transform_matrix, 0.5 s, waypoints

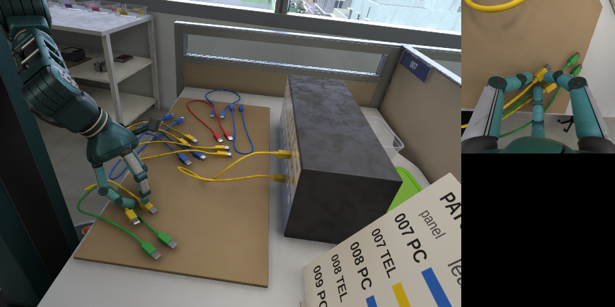R 289 -123 29, 47 -32 -82, -16 -95 28, 22, tips 0 -20 152, 18 10 152, -16 9 151. Base. Camera 475 -535 442, -2 82 -57, 100 7 7
matrix: 0.867 -0.159 0.472 0.289 0.003 -0.946 -0.324 -0.123 0.498 0.282 -0.820 0.029; gripper: 0.022; thumb: 0.000 -0.020 0.152; index: 0.018 0.010 0.152; middle: -0.016 0.009 0.151
base: 0.000 0.000 0.000

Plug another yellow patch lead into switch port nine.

matrix: 0.863 -0.156 0.481 0.298 0.014 -0.943 -0.332 -0.131 0.505 0.293 -0.812 0.023; gripper: 0.017; thumb: 0.000 -0.014 0.153; index: 0.012 0.007 0.153; middle: -0.019 0.011 0.153
